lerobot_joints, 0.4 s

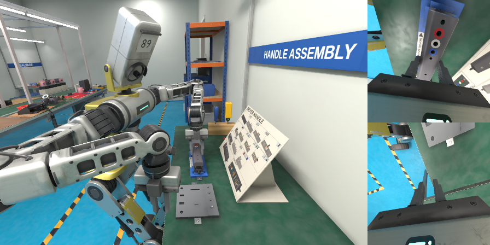R joints 120 86 -116 133 -86 91 -50, 300 -320 139, 0 0 -100, 99 13 0, 23. L joints 97 48 -111 132 80 -61 10, 323 106 67, 6 -24 -97, 97 25 0, 43. Torso joints 336. Base. Camera 466 -655 524, -25 90 -35, 97 25 -4
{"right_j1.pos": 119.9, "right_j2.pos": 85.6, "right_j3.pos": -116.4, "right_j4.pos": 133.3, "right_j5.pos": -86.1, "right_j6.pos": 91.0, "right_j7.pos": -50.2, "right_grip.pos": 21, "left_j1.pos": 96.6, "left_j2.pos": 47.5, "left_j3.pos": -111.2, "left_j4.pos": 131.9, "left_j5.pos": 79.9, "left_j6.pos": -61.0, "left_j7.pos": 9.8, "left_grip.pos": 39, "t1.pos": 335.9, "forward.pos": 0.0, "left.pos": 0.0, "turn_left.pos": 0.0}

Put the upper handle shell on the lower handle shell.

{"right_j1.pos": 119.9, "right_j2.pos": 85.5, "right_j3.pos": -116.4, "right_j4.pos": 133.2, "right_j5.pos": -86.1, "right_j6.pos": 90.9, "right_j7.pos": -50.1, "right_grip.pos": 21, "left_j1.pos": 95.3, "left_j2.pos": 47.6, "left_j3.pos": -112.0, "left_j4.pos": 131.6, "left_j5.pos": 77.9, "left_j6.pos": -60.2, "left_j7.pos": 9.9, "left_grip.pos": 30, "t1.pos": 335.8, "forward.pos": -0.1, "left.pos": 0.0, "turn_left.pos": 0.0}
